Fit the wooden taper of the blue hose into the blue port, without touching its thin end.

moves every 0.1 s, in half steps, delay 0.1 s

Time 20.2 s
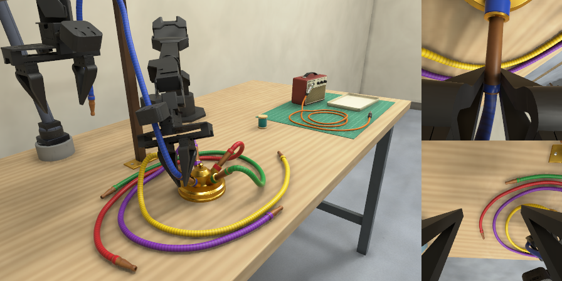C523 R434537386498600500561501579066 L485576380506585448598486488010

L522462501
L529470504496496499500
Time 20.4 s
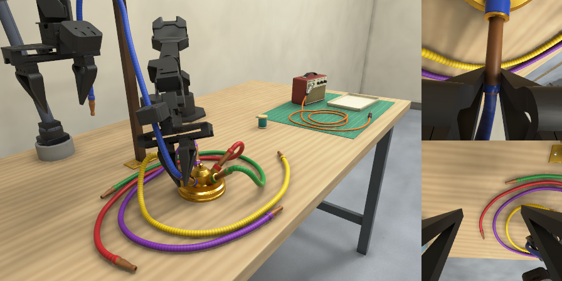C523 R434537386498600500561501579066 L485576380506585448598486488010

L538480511498494498500
L555492518502492498500
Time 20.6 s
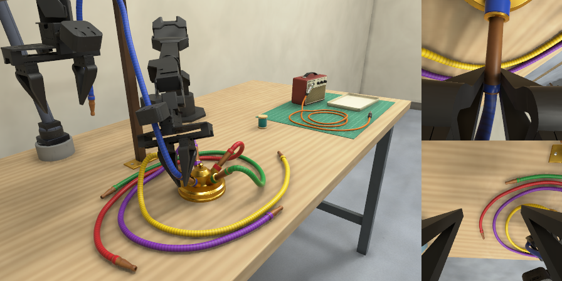C523 R434537386498600500561501579066 L485576380506585448598486488010

L570502526504490497500
L575510528506488499500
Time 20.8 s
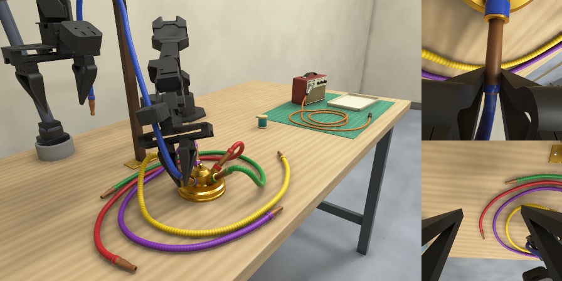C523 R434537386498600500561501579066 L486577380506586449598486487010

L573516530508488499500
L571518530
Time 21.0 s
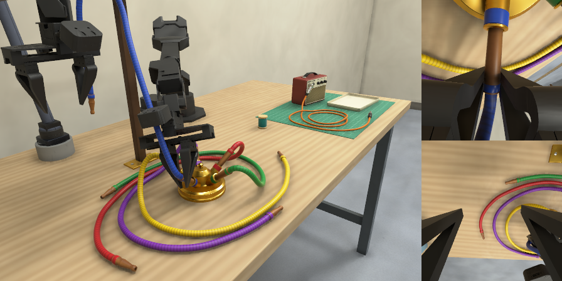C523 R434537386498600500561501579066 L486578381506586449598486487010

L571518532
L578518533
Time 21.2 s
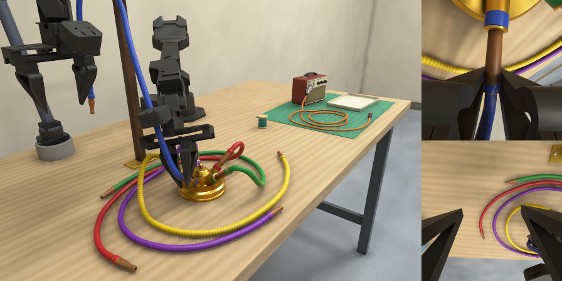C523 R434537386498600500561501579066 L486578381506586449598486487010

L586518536
L588518534
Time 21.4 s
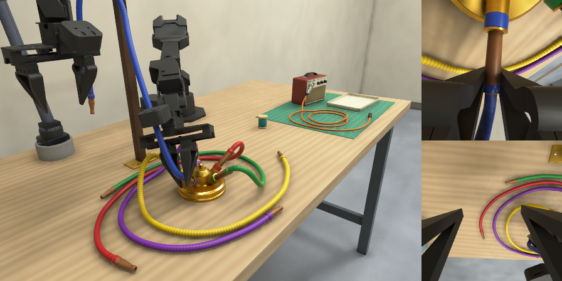C523 R434537386498600500561501579066 L486578382506586450598486487010

L587516532
L584518532
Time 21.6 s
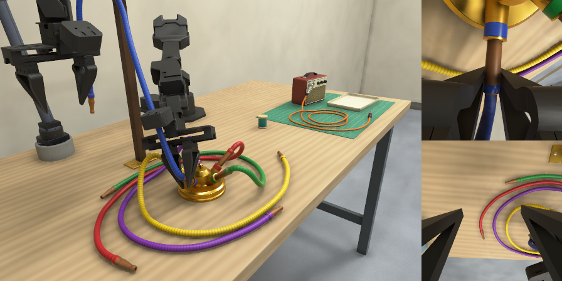C523 R434537386498600500561501579066 L486579382505587450598486487010

L578522533
L580522535
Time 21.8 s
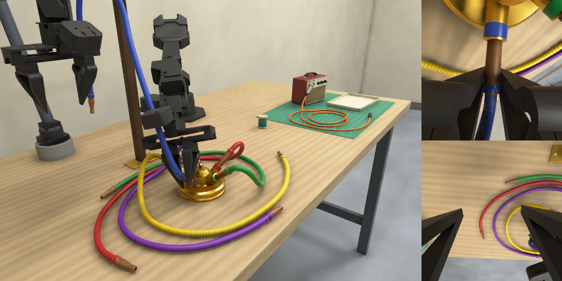C523 R434537386498600500561501579066 L486579382505586449598486487010

L582522535
hold
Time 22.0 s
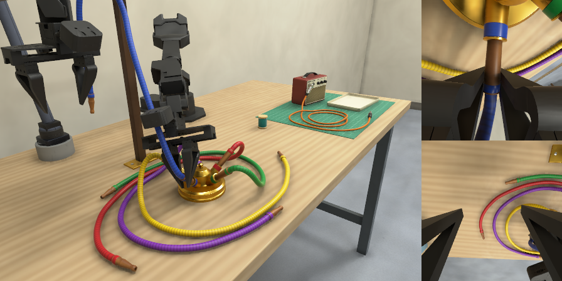C523 R434537386498600500561501579066 L487579383505586449598486487010

hold
L562512523508490499500
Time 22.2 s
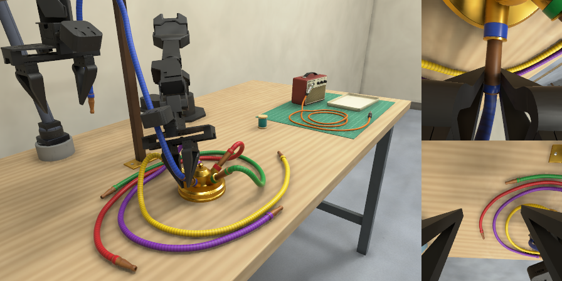C523 R434537386498600500561501579066 L487579383505585448598486487010

L542500512506492499500
L522490501504496499500
L505480491502498498500
